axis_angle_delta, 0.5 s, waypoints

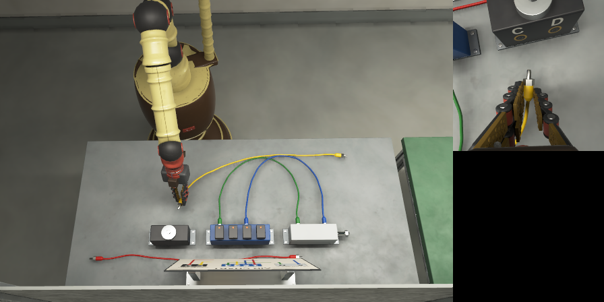R 594 -126 69, 29 -8 -95, -47 -88 -7, 15. Base. Camera 1115 -87 1546, -40 12 -91, 33 94 -2

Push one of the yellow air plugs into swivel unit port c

position: 4.5 -2.0 -1.4; rotation: -0.05 0.61 0.79 16.8; gripper: 0.0
base: 0.0 0.0 0.0
